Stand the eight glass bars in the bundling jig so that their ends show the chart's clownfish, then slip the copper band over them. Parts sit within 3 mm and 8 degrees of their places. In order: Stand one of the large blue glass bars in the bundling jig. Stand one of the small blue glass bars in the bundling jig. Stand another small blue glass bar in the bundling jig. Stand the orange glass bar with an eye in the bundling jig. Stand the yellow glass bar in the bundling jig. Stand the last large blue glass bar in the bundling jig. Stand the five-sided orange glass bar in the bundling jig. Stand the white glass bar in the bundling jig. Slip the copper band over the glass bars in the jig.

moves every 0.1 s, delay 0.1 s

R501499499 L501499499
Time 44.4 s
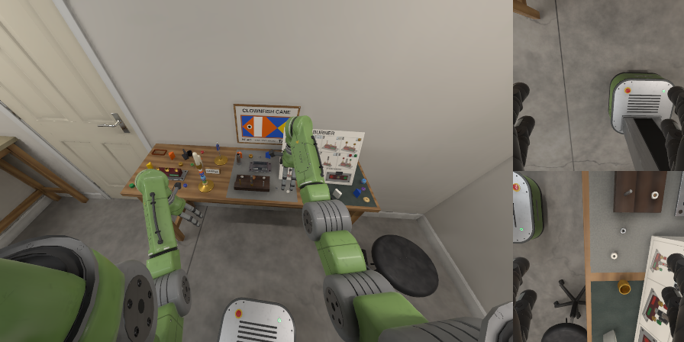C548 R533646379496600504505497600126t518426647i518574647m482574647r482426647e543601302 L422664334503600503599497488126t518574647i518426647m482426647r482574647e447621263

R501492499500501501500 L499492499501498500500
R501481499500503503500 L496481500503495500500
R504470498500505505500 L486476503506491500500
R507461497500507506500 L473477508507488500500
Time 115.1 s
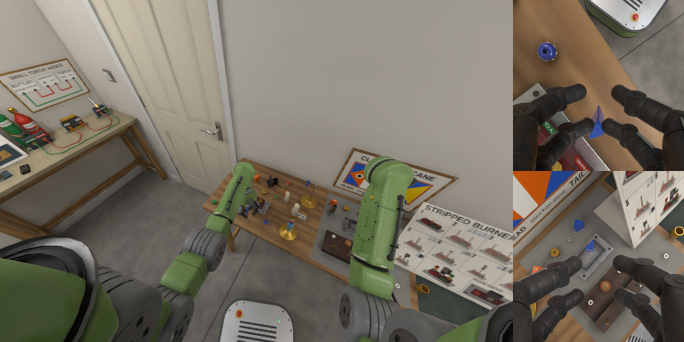C548 R607631328548587514528500404028t518477647i518522646m482523646r482477646e555611254 L491686355504598482411496455023t518519647i518481647m482489645r482511644e465620292

L539465506494485506500
L541468506494485506500
L543471505494486505500e528465528
Re500500501 L544472504494486504500e529472526
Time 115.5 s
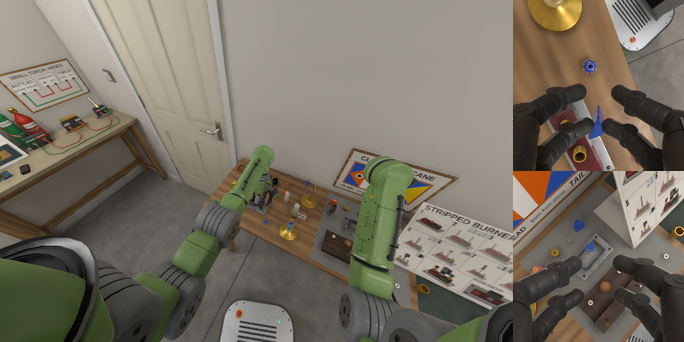C548 R607631328548587514528500404028t518477647i518522646m482523646r482477646e554611253 L507671357500597474424483437023t518519647i518481647m482489645r482511644e475605303

Re500498501 L544473503494486503500e529476525
Re499498501 L544475502495486503500e529475523
Re500499502 L544476500496487503500e529473520
Re500500502 L544477495497488502500e528473513
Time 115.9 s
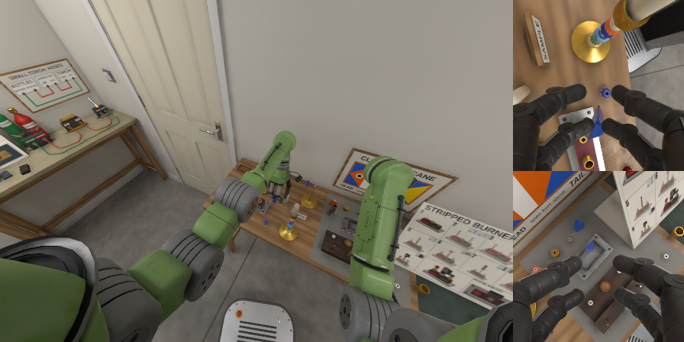C548 R607631328548587514528500404028t518477647i518522646m482523646r482477646e554610253 L527660359500594465441472425023t518519647i518481647m482489645r482511644e488593314

Re500500502 L545479489499489502500e526472505
L543484481502492502500
L540489475504495501500
L529497473506498500500
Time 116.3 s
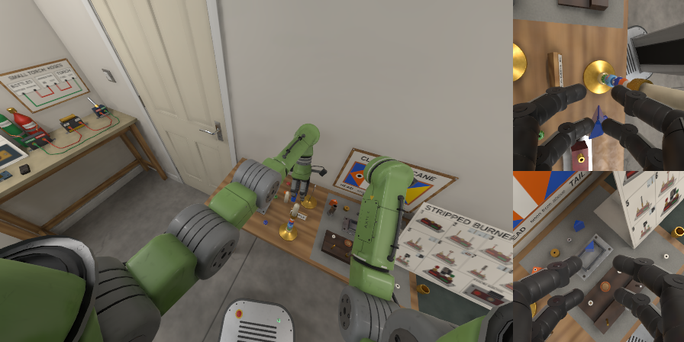C548 R607631327548587514528500404028t518477647i518522646m482523646r482477646e554610253 L547651354501593463454468417023t518519647i518481647m482489645r482511644e500582315

L517503473507500500500
L511507472507501499500
L506510470508501498500
L500514468508502496500
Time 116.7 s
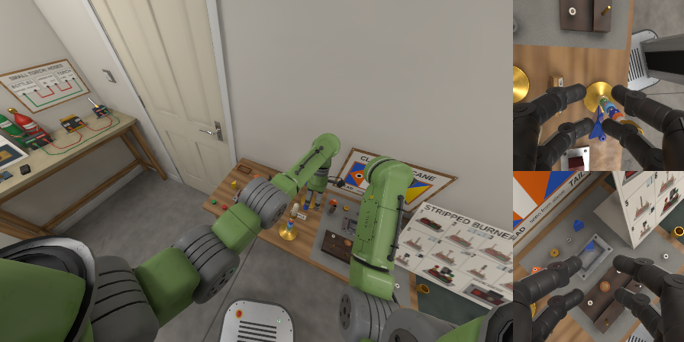C548 R607631328548587514528500404028t518477647i518522646m482523646r482477646e554610253 L557652343501596473456476414023t518519647i518481647m482489645r482511644e502589305

L495517467508502495500
L490518468508502495500
L487518471507502494500
L488516477505502494500
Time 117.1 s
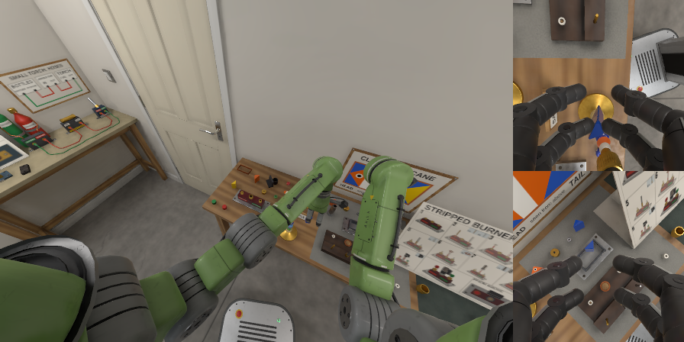C548 R607631328548587514528500404028t518477647i518522646m482523646r482477646e554610253 L556659330508599486452491413023t518519647i518481647m482489645r482511644e493605288

L490513484504502496500
L494508492502501498500
hold
hold
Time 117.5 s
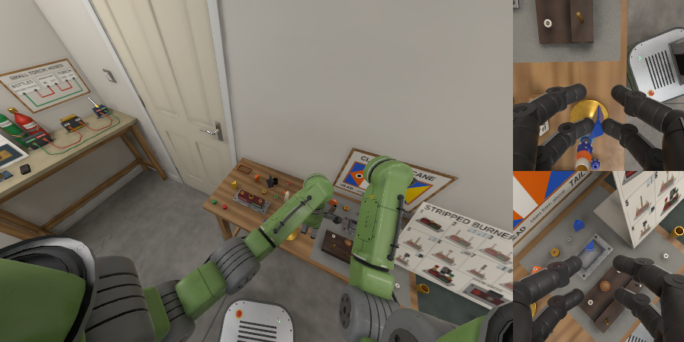C548 R607631328548587514528500404028t518477647i518522646m482523646r482477646e554610254 L553664323515599492450501413023t518519647i518481647m482489645r482511644e486614280

hold
hold
hold
L497499498
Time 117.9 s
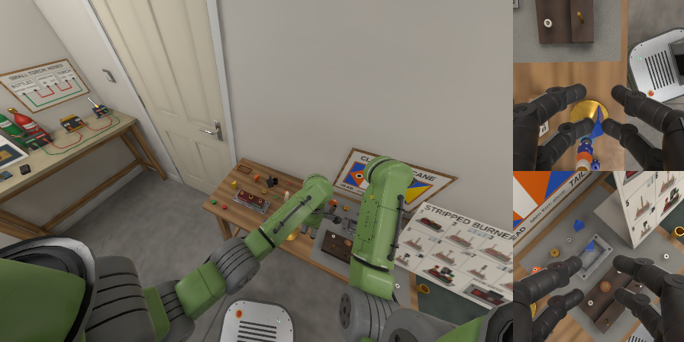C548 R607631328548587514528500404028t518477647i518522646m482523646r482477646e554610253 L553665323514599492450500413023t518519647i518481647m482489645r482511644e485614279

L497499498
hold
L499499499
hold
hold
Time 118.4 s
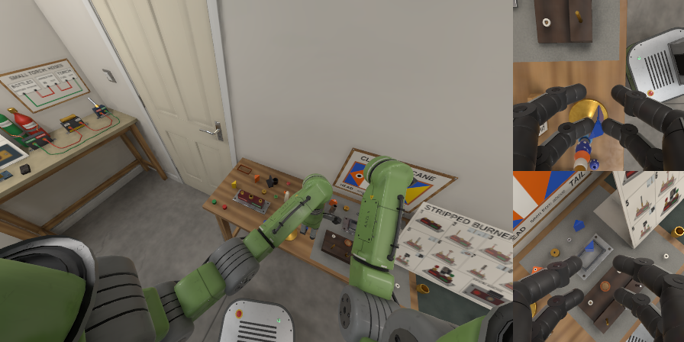C548 R607631328548587514528500404028t518477647i518522646m482523646r482477646e554610254 L553665323514599492450500413023t518519647i518481647m482489645r482511644e485614279

B503498495
B509493482
B518486465
B525480451
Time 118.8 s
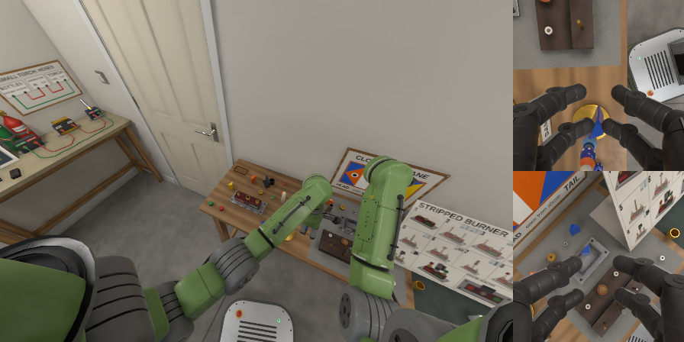C548 R608630329549586514528500404028t518477647i518522646m482523646r482477646e555611255 L554664324515599492450501413023t518519647i518481647m482489645r482511644e485614280

B530475441
B533473436
B533473436
B529476442
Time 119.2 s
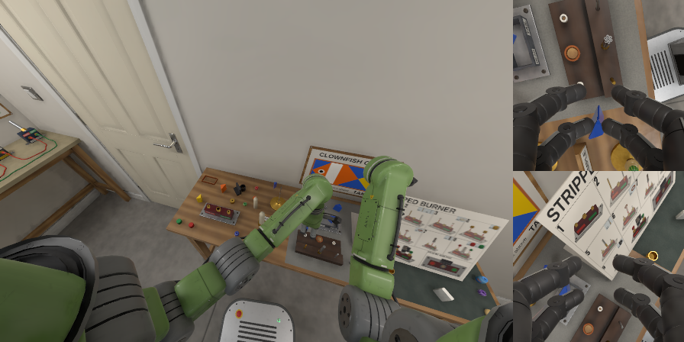C548 R607632328548587514528500404028t518477647i518522646m482523646r482477646e552610252 L553665323514599492450500413023t518519647i518481647m482489645r482511644e482614276

B524481452
B517487466
B508493483
hold
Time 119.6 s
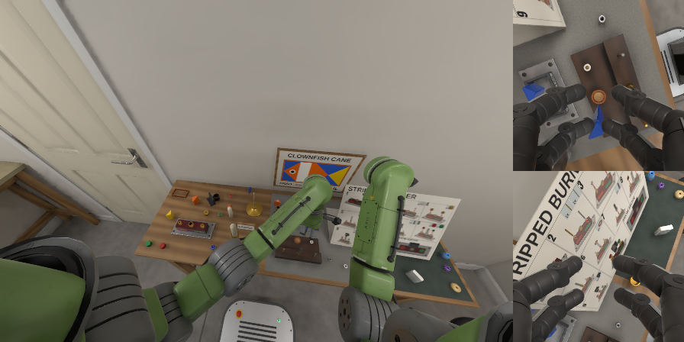C548 R606631327548587514528500404028t518477647i518522646m482523646r482477646e551610252 L551665322514599492450500413023t518519647i518481647m482489645r482511644e482614277

hold
hold
hold
hold
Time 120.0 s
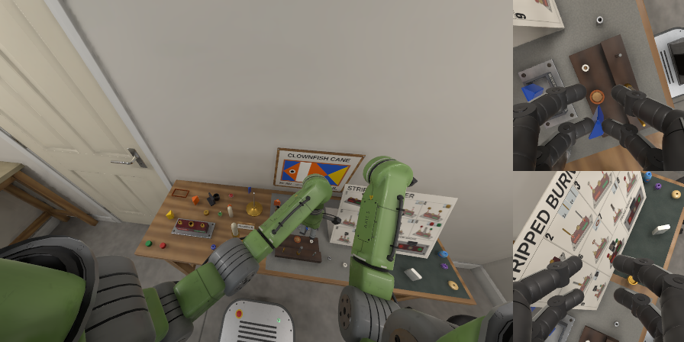C548 R607631328548586514528500404028t518477647i518522646m482523646r482477646e555610254 L553664323515599492450500413023t518519647i518481647m482489645r482511644e486614280

hold
hold
hold
hold
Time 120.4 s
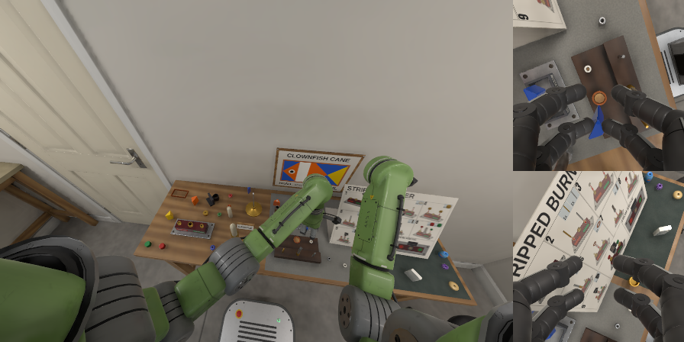C548 R607631328548587514528500404028t518477647i518522646m482523646r482477646e554610253 L552665323514599492450500413023t518519647i518481647m482489645r482511644e484614279

L499504508
L501510520
L503515530
L503518536
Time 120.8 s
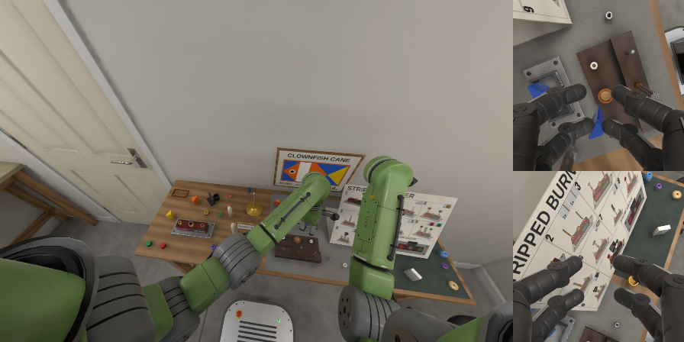C548 R607631328548586514528500404028t518477647i518522646m482523646r482477646e554610254 L554668329514599492450500413023t518519647i518481647m482489645r482511644e487614282

L503520536
L502521531
L500522520
L499522510
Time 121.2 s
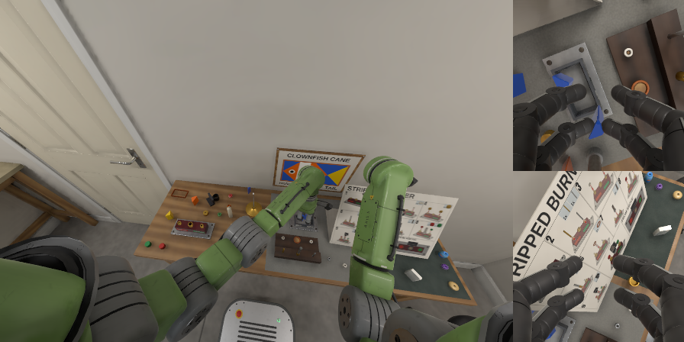C548 R607631328548587514528500404028t518477647i518522646m482523646r482477646e554610253 L555677343514599491450499413023t518519647i518480647m482489645r482511644e492612292

L499520503
L499515500
L499508499
hold
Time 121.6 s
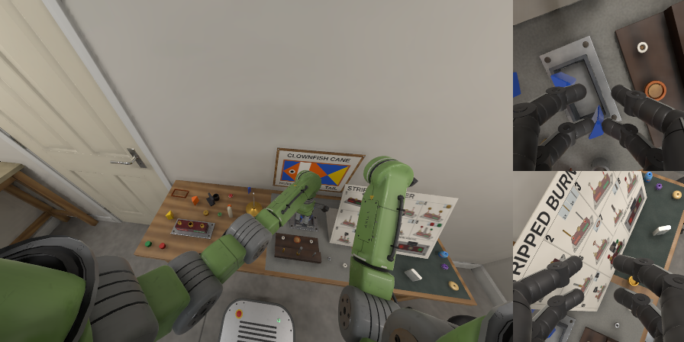C548 R607631328548587514528500404028t518477647i518522646m482523646r482477646e554610253 L555685345514599491450500413023t518519647i518480647m482489645r482511644e493613295

hold
hold
L498499499
hold
L499500499
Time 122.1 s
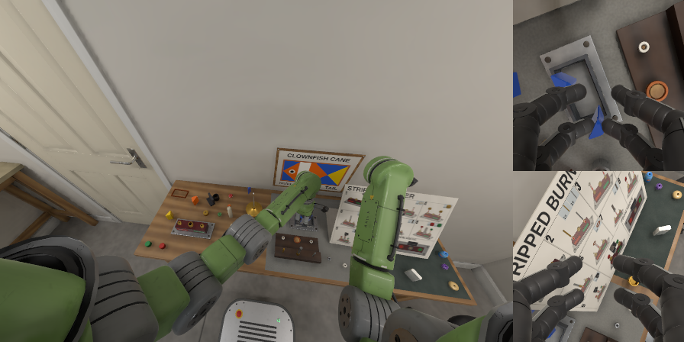C548 R607631328548587514528500404028t518477647i518522646m482523646r482477646e554610253 L555686345514599492450500413023t518519647i518480647m482489645r482511644e493613295

L499502500500499499500
L498504500
L498506499
L498507498
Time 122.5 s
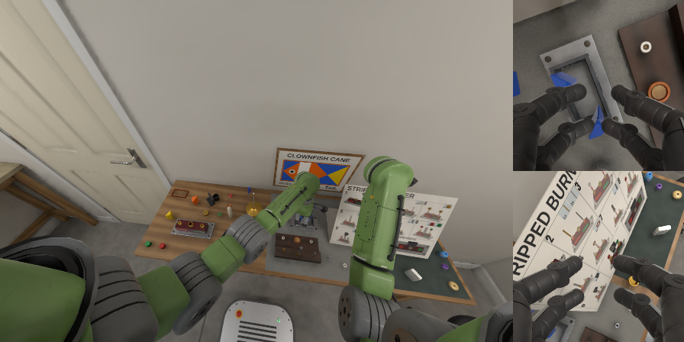C548 R607631328548587514528500404028t518477647i518522646m482523646r482477646e554610253 L555687345515599492451500413023t518519647i518480647m482489645r482511644e493614295

L498507498
L498507498
L498507498
L498506499
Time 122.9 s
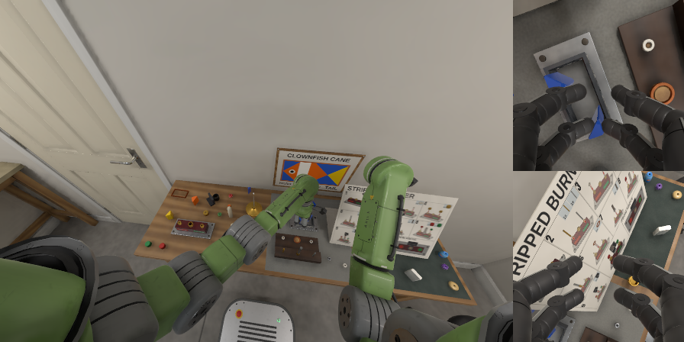C548 R607631328548587514528500404028t518477647i518522646m482523646r482477646e554610253 L554691345515599492451500413023t518519647i518480647m482489645r482511644e493615295

L498505499
L498504499
hold
hold
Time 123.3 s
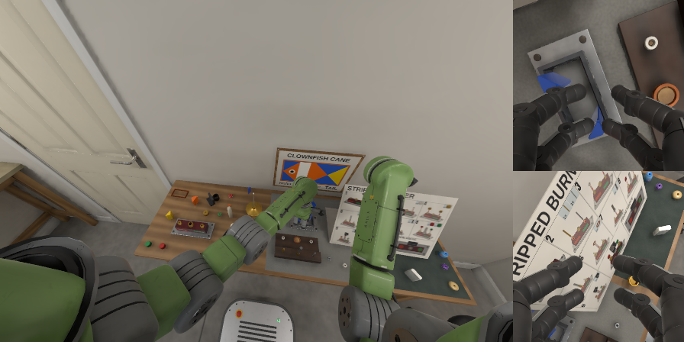C548 R607631328548587514528500404028t518477647i518522646m482523646r482477646e554610253 L554693345515599492451500413023t518519647i518480647m482489645r482511644e493615295

Lm500497499r500503499
L499500499
hold
Lm500497500r500503499
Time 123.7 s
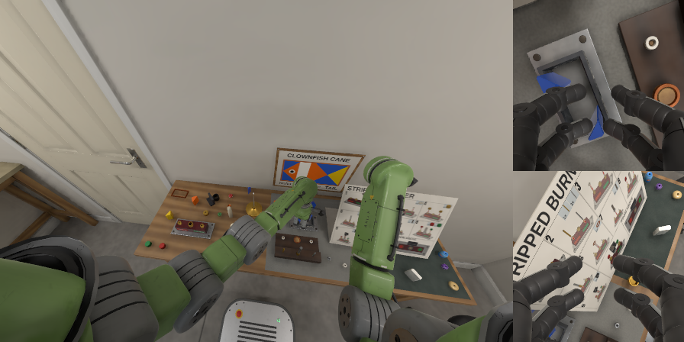C548 R607631328548587514528500404028t518477647i518522646m482523646r482477646e554610253 L554693345515599492451500413023t518519647i518480647m482487644r482513644e493615295

Lm500494501r500506501
Lm500495502r500505502
Lr500502502
Lr500501501
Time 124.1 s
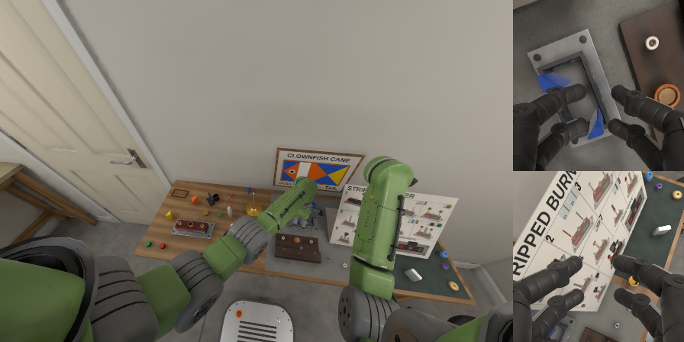C548 R607631328548587514528500404028t518477647i518522646m482523646r482477646e554610253 L554693345515599492451500413023t518519647i518480647m482481646r482518645e493615295

Lr500501501
Lm500500501r500501501
Lr500501501
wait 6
L499486500
L499473499500501500500
L498463499500505501500
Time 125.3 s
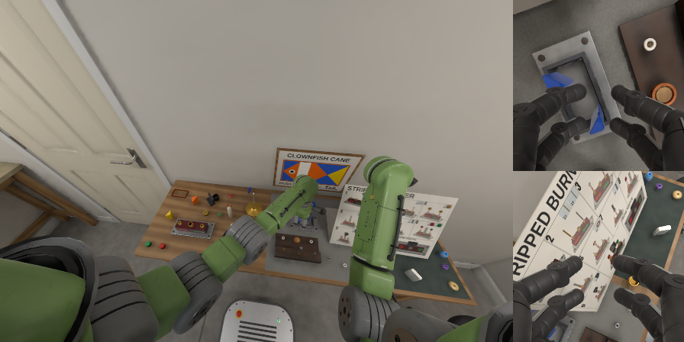C548 R607631328548587514528500404028t518477647i518522646m482523646r482477646e554610253 L554689345515598492451501413023t518519647i518480647m482481647r482520646e492615295

L497456500501511501500
L494454506504514500500
L490457514506515498500e495493503
L485465525508515497500e494495508
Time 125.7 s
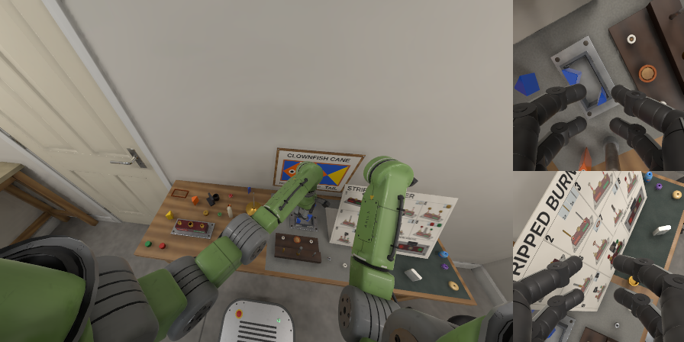C548 R607631328548587514528500404028t518477647i518522646m482523646r482477646e554610253 L553671347514599494437505422023t518519647i518480647m482481647r482520646e491610294

Re500499501 L481475534508516498500e494496513
L479485540507515500500e496492520
L478493542506515502500
L475498542506515503500
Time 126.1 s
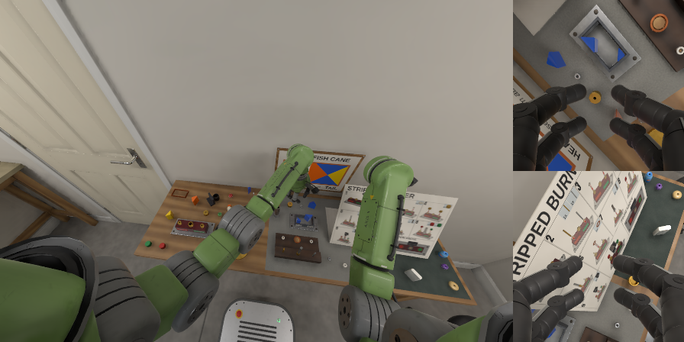C548 R607631328548587514528500404028t518477647i518522646m482523646r482477646e554610254 L545662363516599502421514440023t518519647i518480647m482481647r482520646e489608299

L471499539505515504500
L465500534505515504500
L460499530505514504500
L456499524505514504500
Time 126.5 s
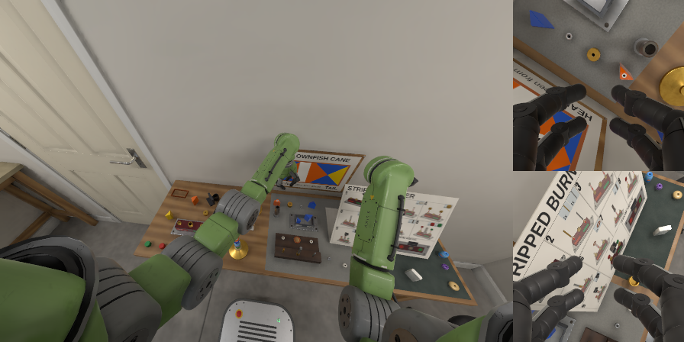C548 R607631328548587514528500404028t518477647i518522646m482523646r482477646e554610253 L531662380511599505409512461023t518519647i518480647m482481647r482520646e486603309

L452500518504515504500
L450501511504515504500
L449501507503514504500
L448504504501515504500
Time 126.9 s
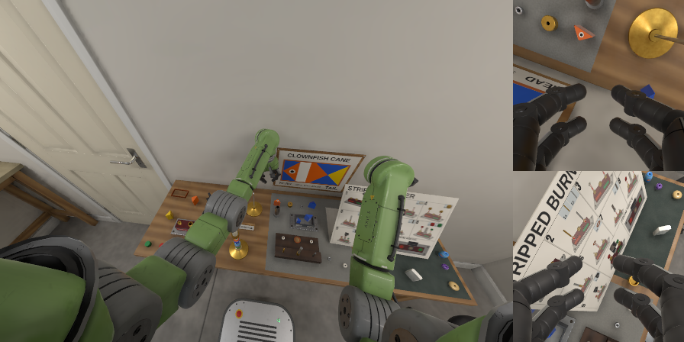C548 R607631328548587514528500404028t518477647i518522646m482523646r482477646e554610253 L510662388507599509402508484023t518519647i518480647m482481647r482520646e478606311

L450508504500515505500
L456516504496514505500
L464523503493513505500
L478526502495511503500
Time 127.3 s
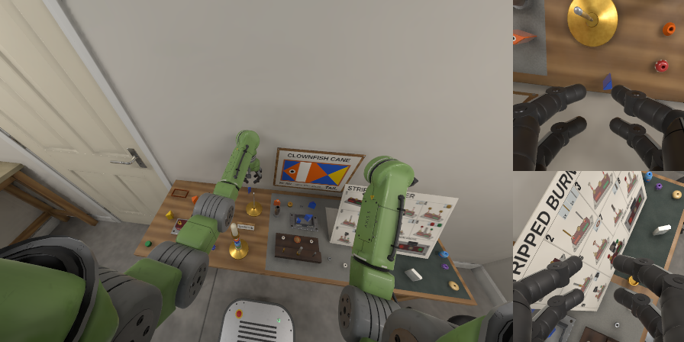C548 R607631328548587514528500404028t518477647i518522646m482523646r482477646e554610253 L490668390502600504400502506023t518519647i518480647m482481647r482520646e469610312

L489527501497509502500
L495523499499507501500
L499516498501506500500
L500509498
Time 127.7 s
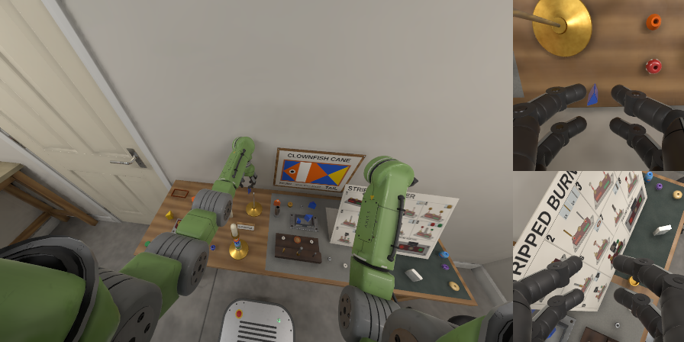C548 R607631328548587514528500404028t518477647i518522646m482523646r482477646e554610253 L485679390500600499402500519023t518519647i518480647m482481647r482520646e467610315

hold
hold
hold
hold
hold
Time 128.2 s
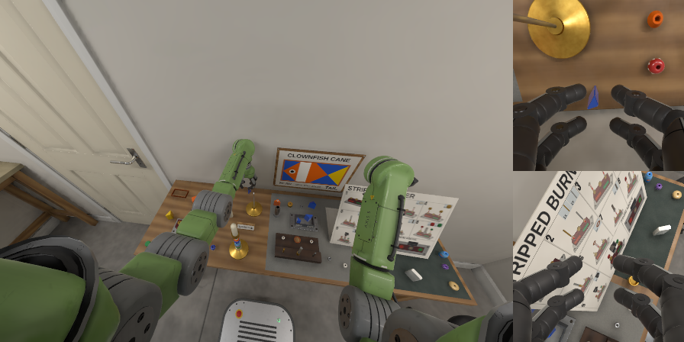C548 R607631328548587514528500404028t518477647i518522646m482523646r482477646e554610253 L485680391500600500402500521023t518519647i518480647m482481647r482520646e467611315

hold
L500499498
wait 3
L501509499500502500500
L502520499500503500500
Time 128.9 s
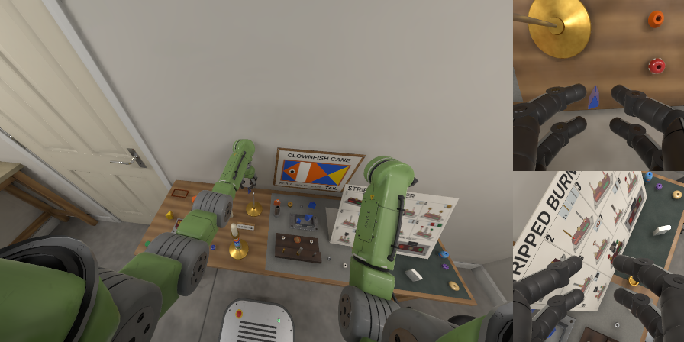C548 R607631328548587514528500404028t518477647i518522646m482523646r482477646e554610253 L486680390500600500402500521023t518519647i518480647m482481647r482520646e467611315

L502525499500503500500
L501525499501503500500
L500521498
L499514498
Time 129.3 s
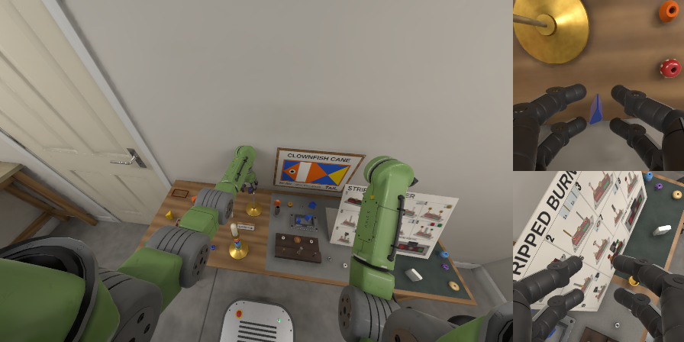C548 R607631328548587514528500404028t518477647i518522646m482523646r482477646e554610253 L486691391500600500403500525023t518519647i518480647m482481647r482520646e468610317

L499506499
L500501499
hold
hold
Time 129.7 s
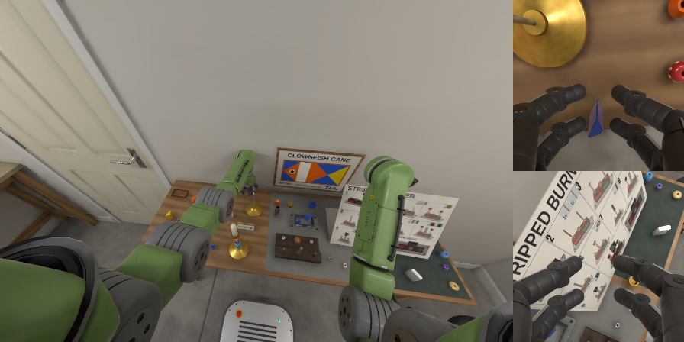C548 R607631328548587514528500404028t518477647i518522646m482523646r482477646e554610253 L486695391500600500403500526023t518519647i518480647m482481647r482520646e468610318

L499499498m500503501r500497501
Lm500507498r500493498
Lm500507498
Lm500507498r500493498
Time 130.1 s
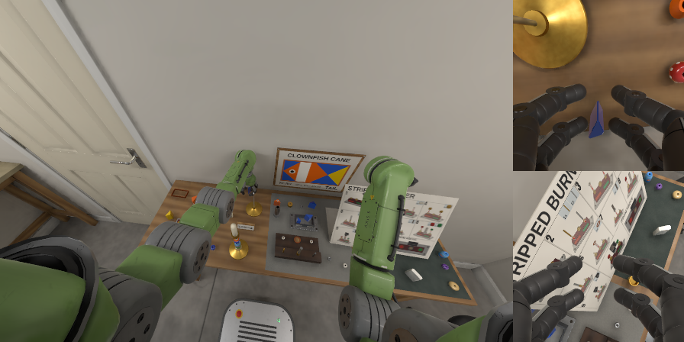C548 R607631328548587514528500404028t518477647i518522646m482523646r482477646e554610253 L486695390500600500403500525023t518519647i518480647m482483647r482517646e468610318

Lm500507498r500493498
Lm500507497r500493497
Lr500493497
hold
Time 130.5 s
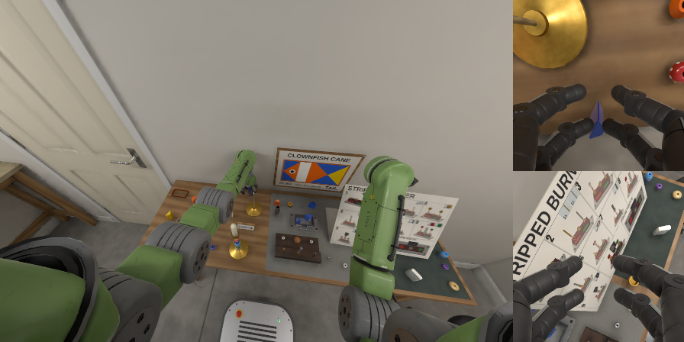C548 R607631328548587514528500404028t518477647i518522646m482523646r482477646e554610253 L486695391500600501403500525023t518519647i518480647m482489645r482511644e468610318

Lr500495498
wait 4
L499498498
hold
hold
